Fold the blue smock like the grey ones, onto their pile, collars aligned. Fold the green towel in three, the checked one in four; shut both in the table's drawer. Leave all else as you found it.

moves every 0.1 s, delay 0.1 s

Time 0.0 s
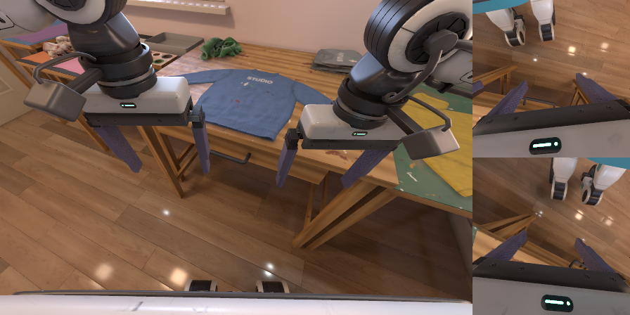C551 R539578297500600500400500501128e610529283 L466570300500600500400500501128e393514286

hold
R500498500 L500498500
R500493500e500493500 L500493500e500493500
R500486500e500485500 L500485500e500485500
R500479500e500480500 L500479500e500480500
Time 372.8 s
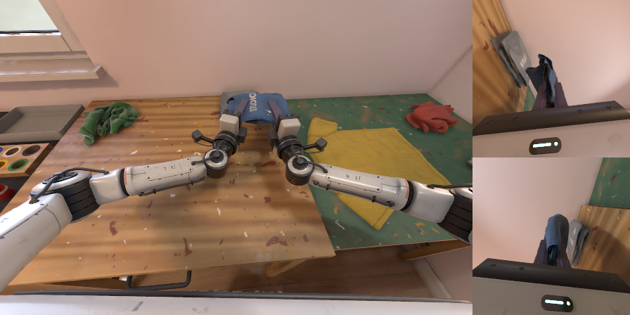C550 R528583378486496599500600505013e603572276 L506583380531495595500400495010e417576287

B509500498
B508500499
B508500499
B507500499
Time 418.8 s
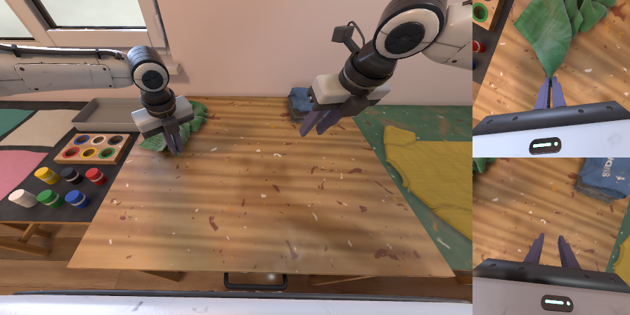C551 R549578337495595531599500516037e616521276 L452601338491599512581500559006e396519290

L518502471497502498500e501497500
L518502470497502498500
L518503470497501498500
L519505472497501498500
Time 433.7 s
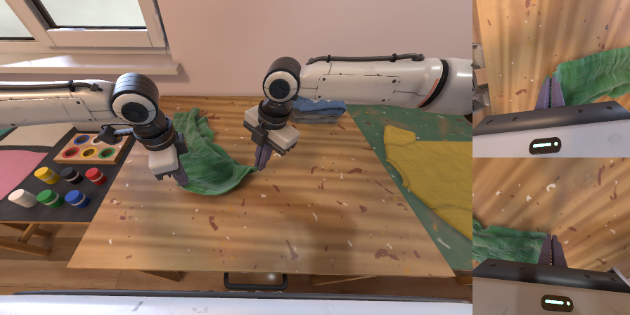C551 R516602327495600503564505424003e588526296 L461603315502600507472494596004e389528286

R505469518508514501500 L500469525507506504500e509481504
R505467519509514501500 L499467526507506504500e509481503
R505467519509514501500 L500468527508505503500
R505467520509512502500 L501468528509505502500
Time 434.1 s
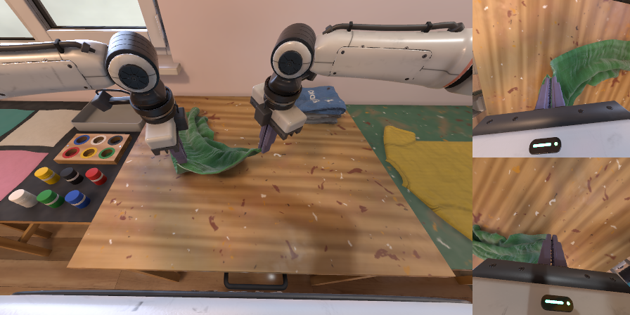C550 R518590334496599516548515414003e590520294 L461589325498599516480484597004e392521288

R505468521509511503500 L502468528509505501500
R505468521509510503500 L502468528509504501500
R505468521509510503500 L502468529509504501500
R505468521509511503500 L502468529510505501500
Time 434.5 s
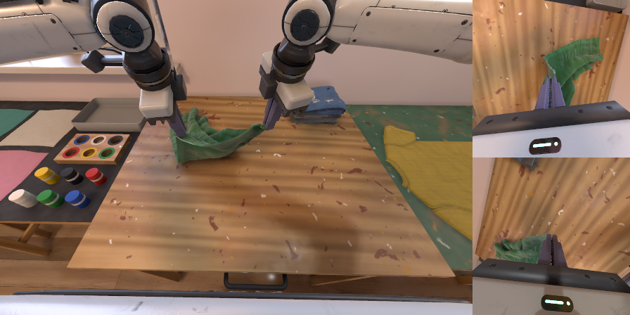C551 R520575343496596529532529410003e591514292 L462575337497596529488471595004e395515288

R505468521510511503500e500485495 L503468528510505501500
R504468520510510503500e499485495 L503467528510504501500
R505468520509510504500e498487496 L502467528509504501500
R505468521509510504500 L502468528509505500500
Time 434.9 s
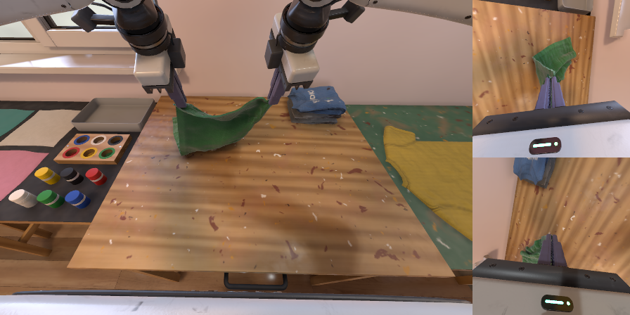C550 R523561352498590543516543411003e591508290 L463561350498590543495457590004e398511288

R505467522509510503500 L503468528510505500500
R504467522509508502500 L503467527510503501500e507488499
R504466521509506502500 L503466526509502501500
R506465522509503501500 L504465525508501500500
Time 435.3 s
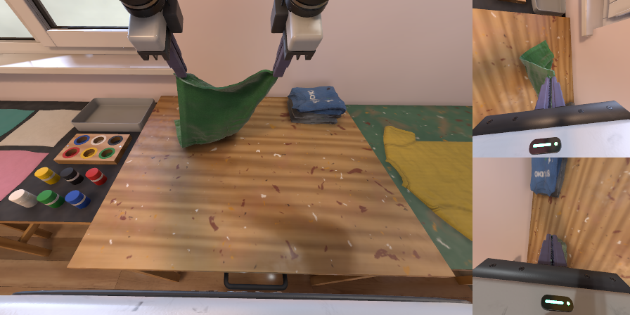C551 R525545363500583556500556417003e589502289 L464545363500583556501444583004e402505288

R506465523509501500500 L504465525508501500500
R505465523508501500500e493489497 L504465524509500500500
R504465523508500500500e492488497 L505464523509500500500
R505464523509500500500 L504464522508500500500
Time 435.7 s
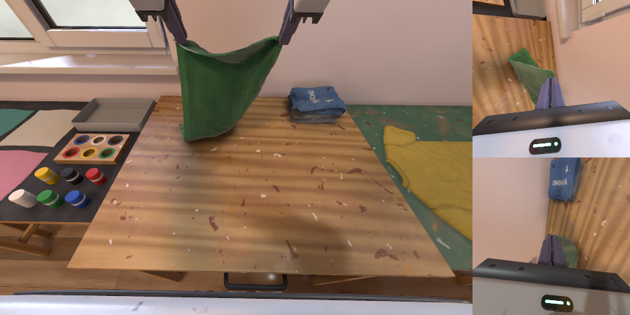C551 R527532372501577564498564423003e587499288 L466531373501577564502436577004e406502289

R506464523509500499500 L504464523508500500500
R506464523508500499500 L505464523508500499500
R505464523508500500500 L505465523508500499500e516489500
R505464523509500500500 L505464523509500500500e518488500
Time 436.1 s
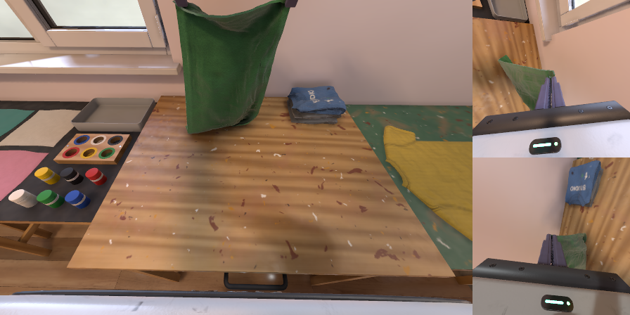C551 R529516382502569572499572431003e582495288 L468516383501569572502428569004e413498290

R506464522509500500500 L505464522509500500500e519490500
R506467520508500500500 L504468520508500500500
R505471518508500500500 L503472518507500500500
R504476515507500500500 L503476514507500500500
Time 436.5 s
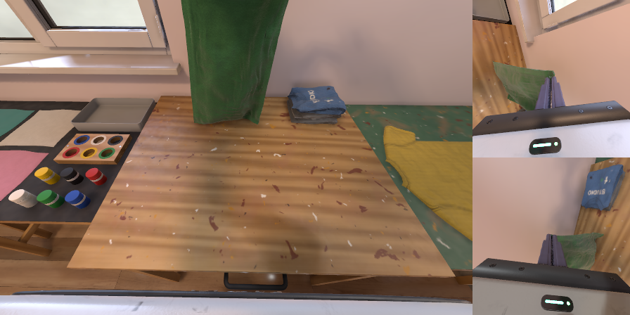C550 R532501391501560580498580440003e577493288 L470501392501560580502420560004e422493290

R503481511505500500500 L503480511506500500500
R503485508504500499500 L503485509504500500500
R502489506503500499500 L502489507503500500500
R501494504502500500500
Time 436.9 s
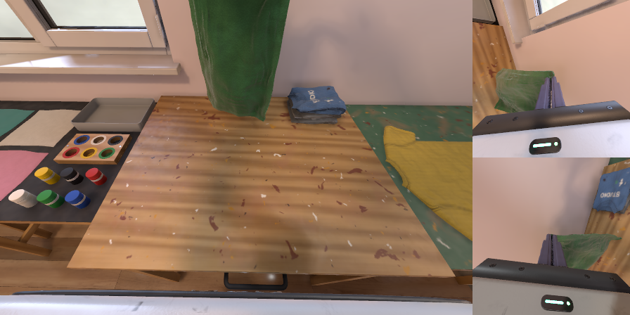C550 R533492396502554584499584446003e573491288 L471492398501554584502416554004e428492291

hold
hold
hold
hold
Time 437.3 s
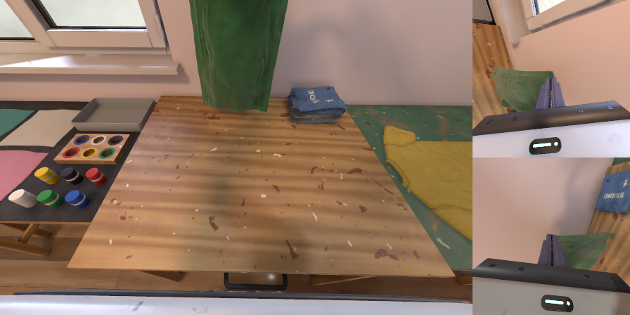C551 R533490397501553585499585447003e573491288 L471491398501553585502415553004e429492291

hold
hold
hold
hold
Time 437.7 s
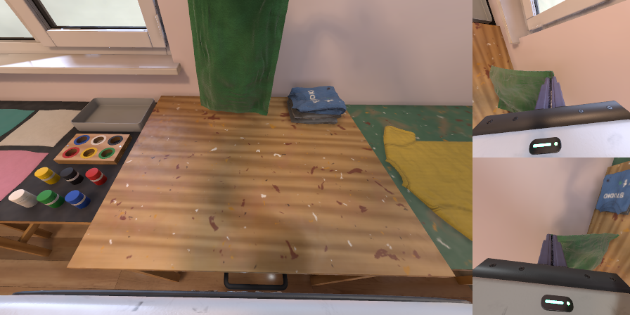C551 R533490397501553585499585447003e573491288 L471491398501553585502415553004e428492291

hold
hold
hold
hold
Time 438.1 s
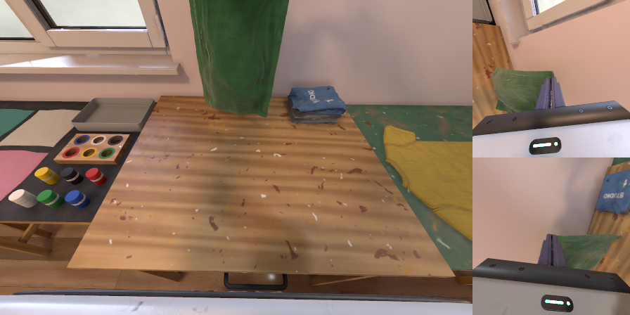C551 R533490397501553585499585447003e573491288 L471491398501553585502415553004e428492291

hold
hold
hold
hold
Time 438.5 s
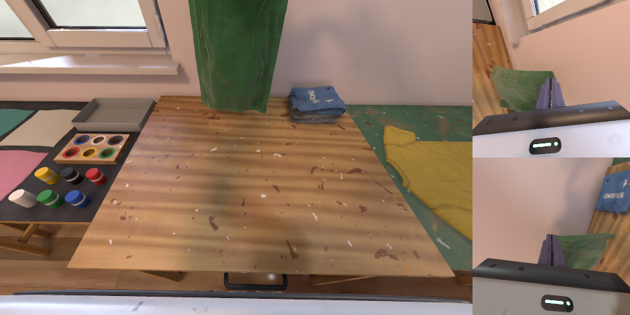C551 R533490397501553585499585447003e573491288 L471491398501553585502415553004e428492291

hold
hold
hold
hold
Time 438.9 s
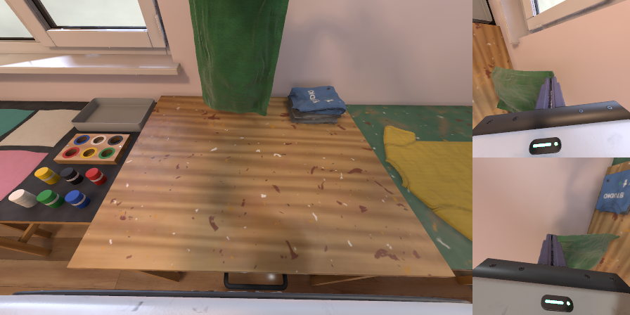C551 R533490397501553585499585447003e573491288 L471491398501553585502415553004e428492291

hold
hold
hold
hold
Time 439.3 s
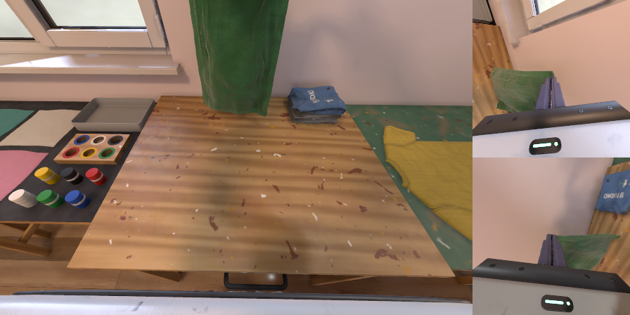C551 R533490397501553585499585447003e573491288 L471491398501553585502415553004e428492291

hold
hold
hold
hold
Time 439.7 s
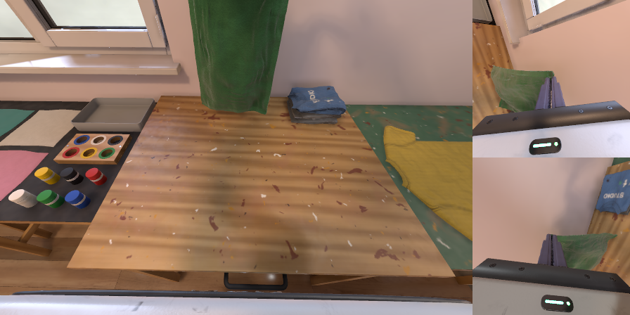C551 R533490397501553585499585447003e573491288 L471491398501553585502415553004e428492291

hold
hold
hold
hold
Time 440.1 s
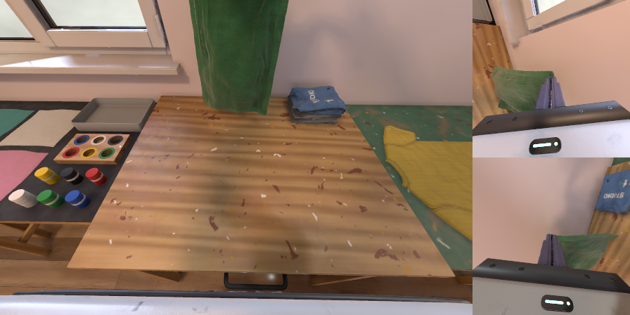C551 R533490397501553585499585447003e573491288 L471491398501553585502415553004e428492291

hold
hold
hold
hold
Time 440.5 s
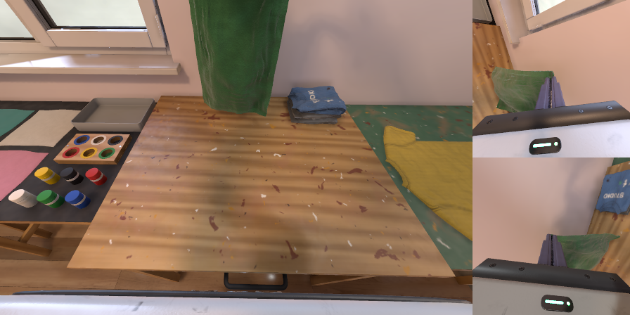C551 R533490397501553585499585447003e573491288 L471491398501553585502415553004e428492291

hold
hold
hold
hold
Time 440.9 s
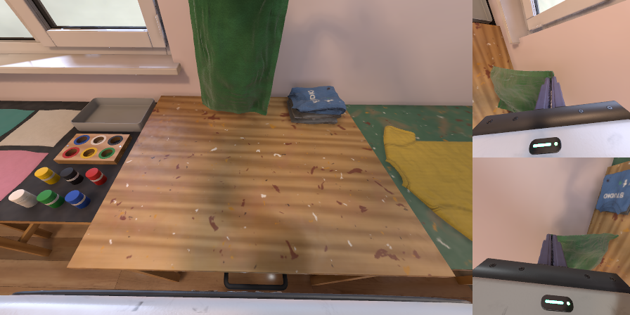C551 R533490397501553585499585447003e573491288 L471491398501553585502415553004e428492291

hold
hold
hold
hold
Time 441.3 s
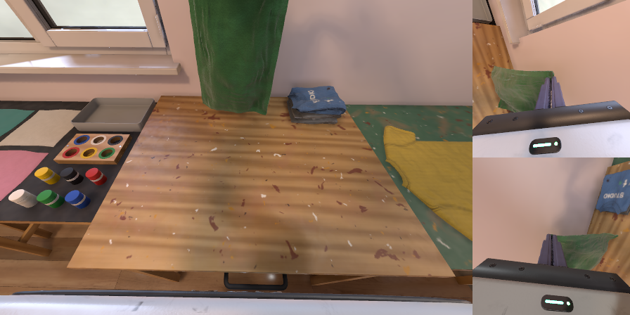C551 R533490397501553585499585447003e573491288 L471491398501553585502415553004e428492291

hold
hold
hold
R500504500 L500503500
R500508500499500500500 L500507501
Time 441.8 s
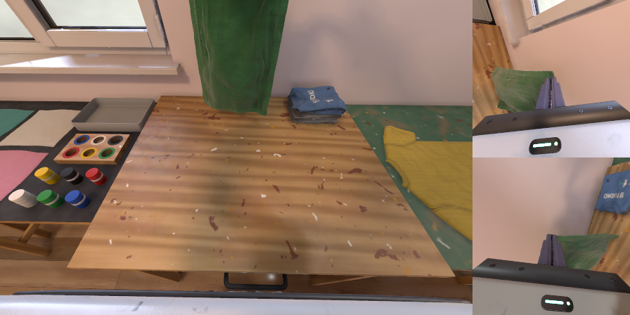C551 R533490397501553585499585447003e573491288 L471491398501553585502415553004e428492291

R500513501 L499513501499500499500
R499516500498500500500e505502500 L498516500498500499500
R499520496497500500500 L499519496497500500500
R499522491497500500500 L499522492496500500500
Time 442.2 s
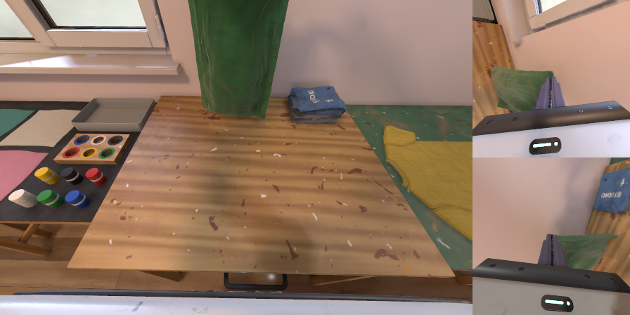C551 R533496397502555584499584445003e575493289 L471496399502554584501416554004e426494291

R500525486496500500500 L499524486496500500500
R499526481495500500500 L499525481496500500500e480503496
R499525476495500500500 L499525476495500500500
R500524474495500500500 L499524474494500500500
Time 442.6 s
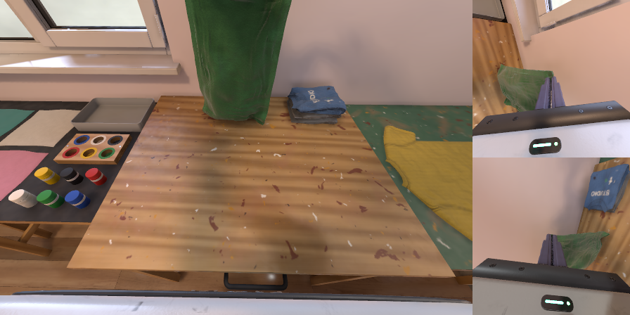C551 R533506392502559581499581441003e581495288 L470506393502559581501419559004e419496291

R500524473493500501500 L500524474493500500500
R499524474492500501500 L500524474493500500500
R499523473492500500500e511500495 L499524473493500500500
R499524472492500500500e510500495 L499524472492500500500
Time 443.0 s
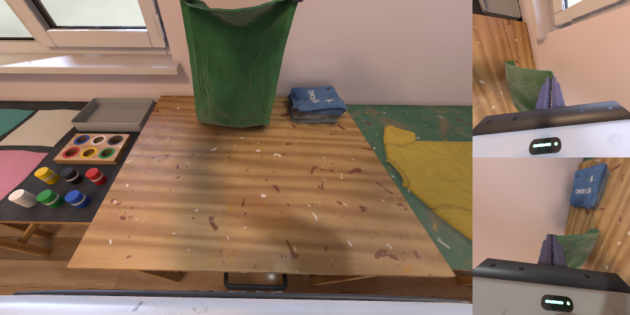C551 R533518379501567574498574433003e590497286 L470518380502566575501425566004e410498289

R500523473492500500500e510502496 L499524472492500501500
R500524473492500500500 L500524473492500501500
R500523473492500500500 L500524473492500500500
R499523472492500500500 L499523473492500500500
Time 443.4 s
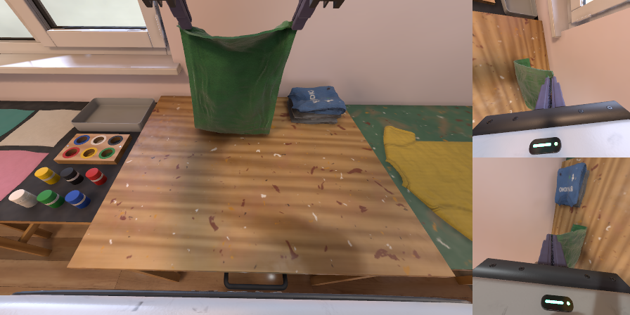C551 R533527368501574568498568426003e593498284 L470527369501573568501432573004e406500288

R499523472492500500500 L499522472492500500500e492502497
R499522472492500500500 L500522472492500500500e493501496
R500521471491500500500 L500521471491500500500
R499521470491500500500 L499521471491500501500
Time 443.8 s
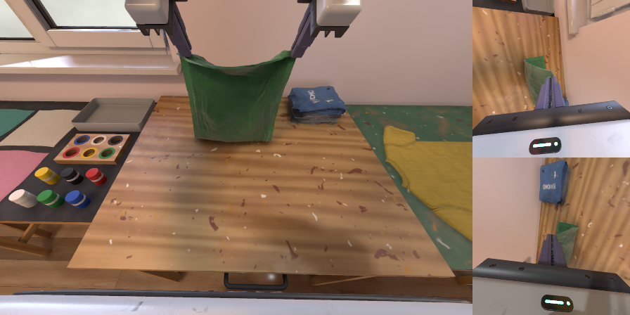C550 R532537356501581559498559419003e597500283 L470537357501580559501441580003e403501287

R499521470491500500500e506501497 L499521471491500501500
R499521471491500500500 L500522470491500500500
R500521471490500500500 L500521470491500500500
R500521470490500500500 L499521470491500500500
